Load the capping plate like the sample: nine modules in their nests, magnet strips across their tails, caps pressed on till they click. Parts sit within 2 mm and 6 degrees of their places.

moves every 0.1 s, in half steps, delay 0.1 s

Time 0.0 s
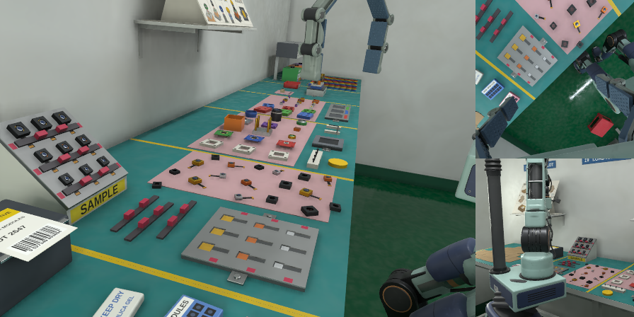C520 R539515382504600502575495566138e616420409

hold
B500502504
B499508516
B498517530
B496524543
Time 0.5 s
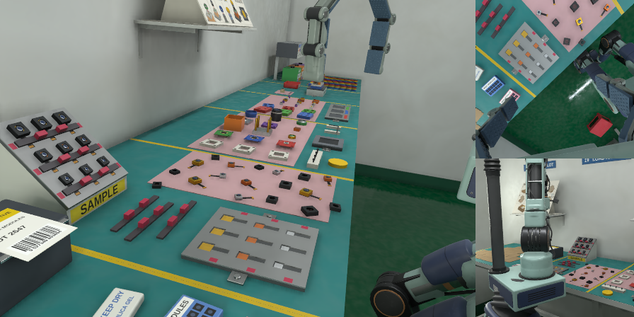C520 R539515375504600502572496569138e614420405

B495529553
B495530556
B496530556
B496527551
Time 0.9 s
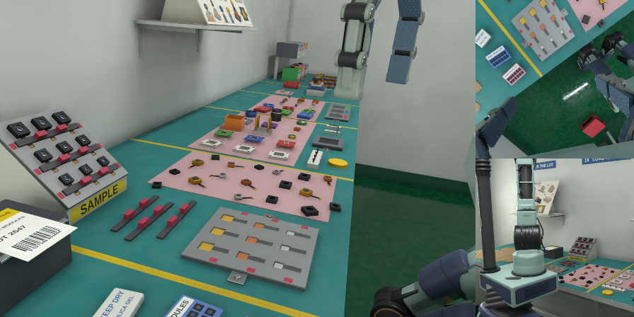C520 R541515346503600503560495580138e610420388

B497522541
B498515527
B499506511
hold
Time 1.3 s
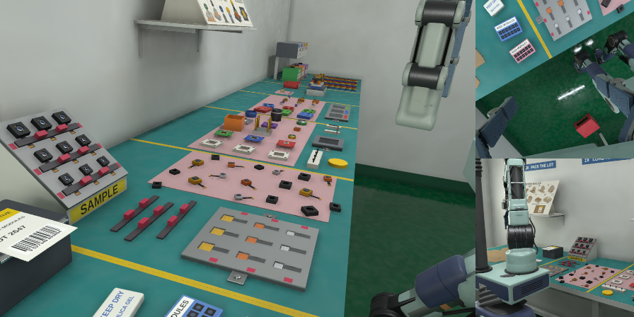C520 R544515331503600504553495585138e609420379

hold
hold
hold
R493508512500500500460
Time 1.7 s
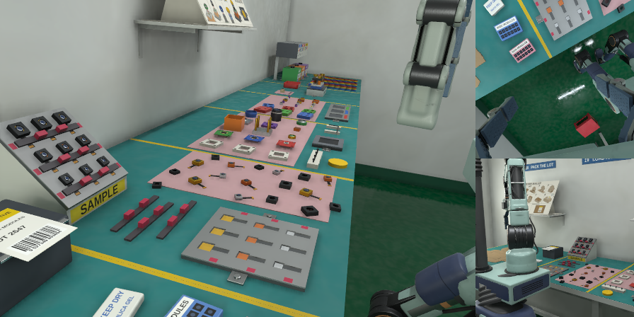C520 R544515332503600503553495585138e609420380

R482516529500502500460
R465532556500504500460
R451544578499506502460
R442554596499508502460
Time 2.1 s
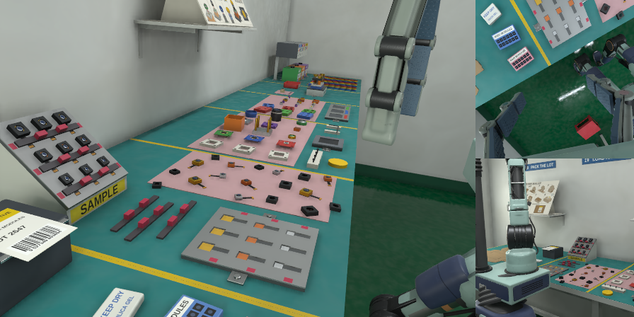C520 R537521343503600503555496583099e607420381

R437558605499508502460
R433560607499508502460
R433560607501508503461
R434558605501508503500
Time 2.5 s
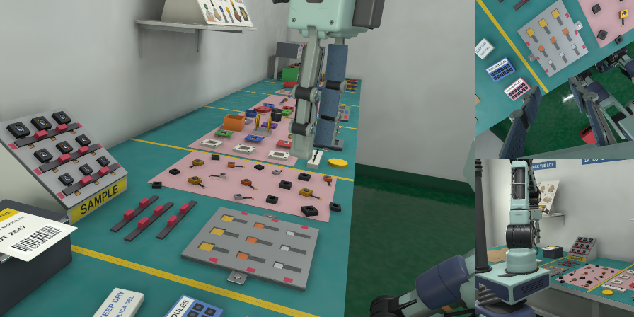C520 R523534365503600502560497580041e597423382

R434558605501508503500
R433560607501508503500
R436560606499508502500
R436560606499508502500
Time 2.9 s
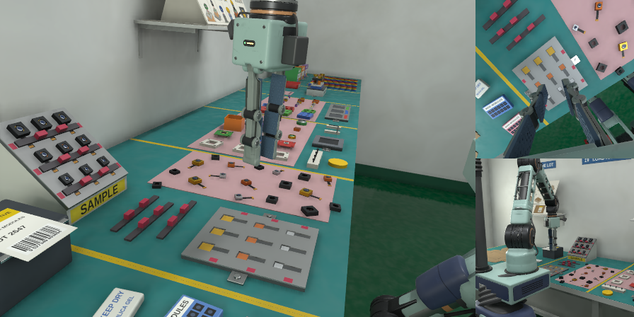C520 R509547388502600501565498576031e582430387

R435560608500508504500
R433560607500508504500
R435556604501508503500
R435556604501508503500
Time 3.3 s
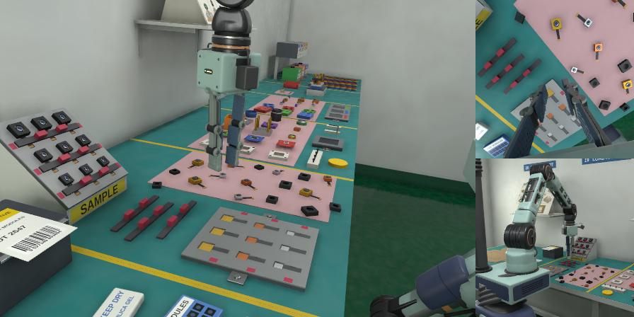C520 R496560412502600500569499572031e566442396

R437554600501508503500
R448546583498506504500
R459536564500504504500
R476524537501504503500
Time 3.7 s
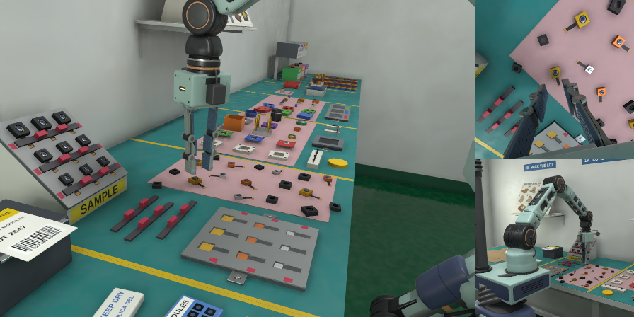C520 R484571431501600499572500569031e555455406

R489514512
hold
R498500499
hold
hold
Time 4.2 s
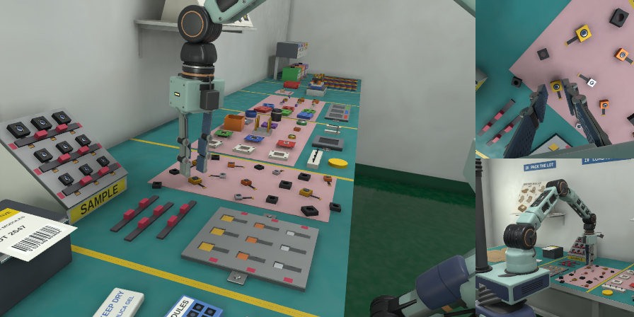C520 R483572433500600500573500568031e554458407

R504504497
R508508498
R505514498500498500500
R501516498
R500518500
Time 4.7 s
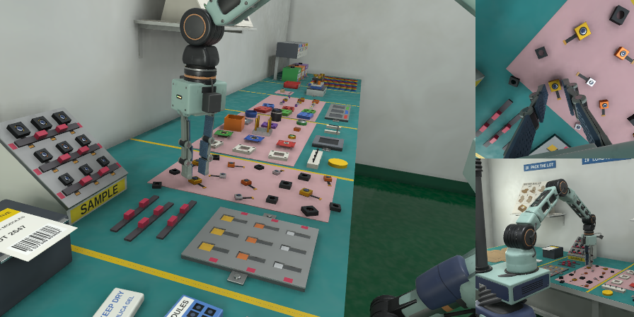C520 R484575432500600500573500569031e554458407

R500514500
R500508500
hold
R500500500
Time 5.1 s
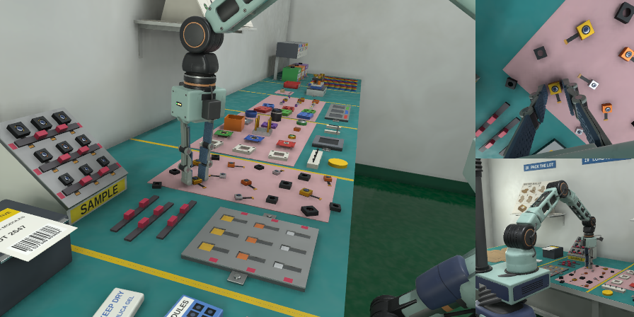C520 R484577432500600500573500569031e553459407

hold
R500500500500500500485
hold
hold
hold
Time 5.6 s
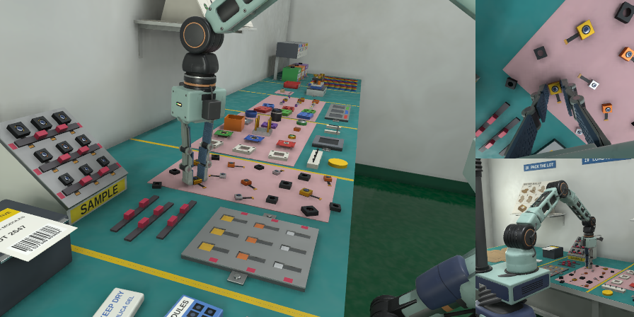C520 R484577432500600500573500569021e553459407

hold
R500500500500500500494
hold
hold
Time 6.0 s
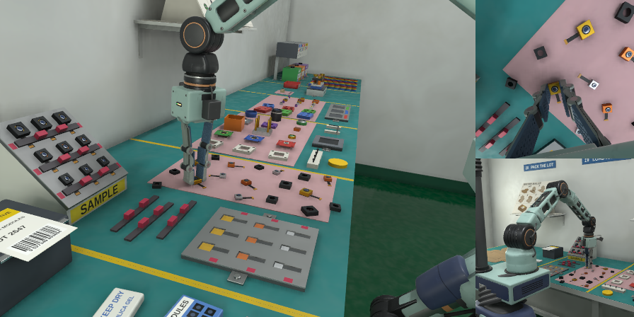C520 R484577432500600500573500569020e553459407

R500484500
R501468498
R503460486500498500500
R506466467500492500500
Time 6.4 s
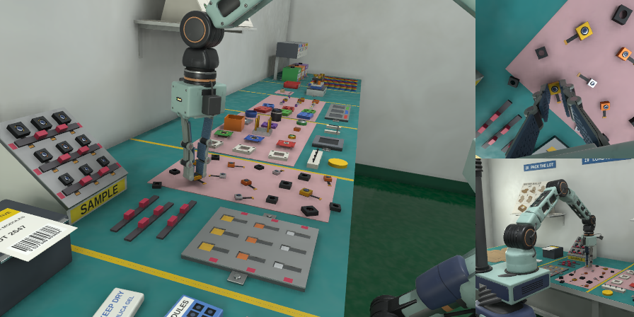C520 R484573432500600500573500569020e555456406

R511478438500486500500
R516494411501480498500
R519500392501476498500
R522500384500474500500
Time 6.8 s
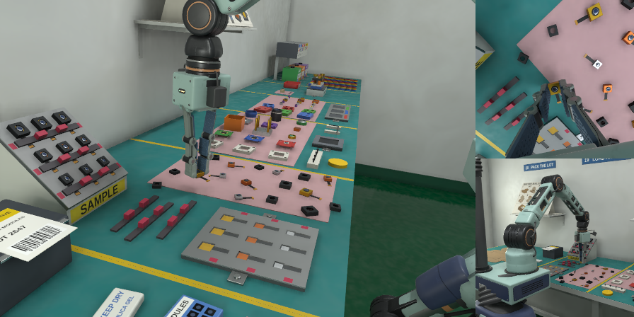C520 R487569416500600500564500577020e559450398

R523500381500472500500
R522500380498472499500
R522500383498472499500
R522504384498474499500
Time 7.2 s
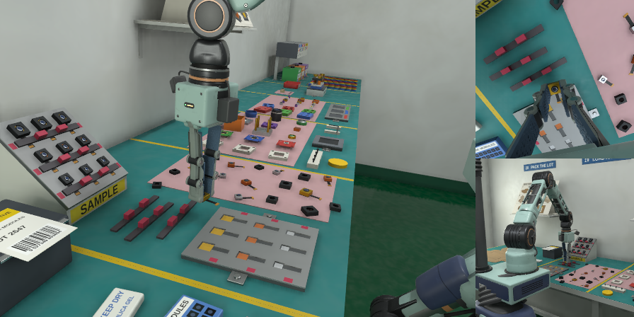C520 R491569391500600500546500589020e562446388

R518510403500478500500
R513516425500482500500
R508516459498490499500
R503514481
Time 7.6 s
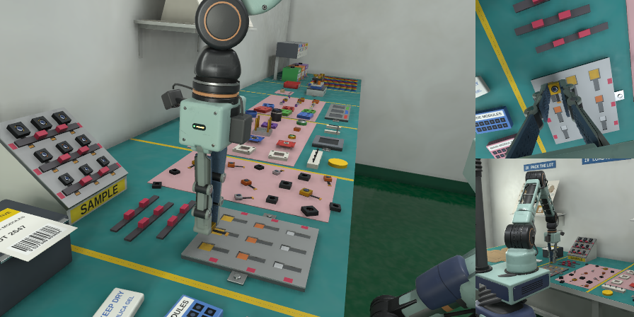C520 R495571372500600500532500595020e563446381

hold
hold
hold
hold
